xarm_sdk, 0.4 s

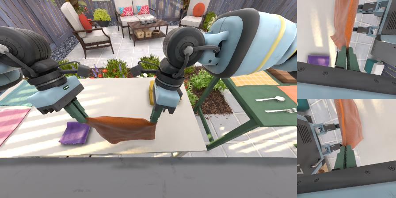R 314 -17 1072, -29 24 -93, 95 1 -30, 3. L 314 211 1071, -29 -24 -93, -96 1 29, 5. Base. Head 0 52. Camera 161 1 1362, 62 0 -78, 0 -100 0
right.set_servo_cartesian([314.4, -17.1, 1072.2, -162.2, -13.3, 86.1])
right.set_gripper_position(25)
left.set_servo_cartesian([314.5, 211.0, 1071.4, 162.4, -13.5, -86.4])
left.set_gripper_position(37)
base.move(0.0, 0.0, 0.0)
head.move(-0.1, 51.5)

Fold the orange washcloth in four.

right.set_servo_cartesian([309.5, -7.1, 1072.2, -161.7, -13.3, 86.0])
right.set_gripper_position(28)
left.set_servo_cartesian([309.1, 221.7, 1071.2, 161.8, -13.3, -86.4])
left.set_gripper_position(34)
head.move(0.1, 51.5)
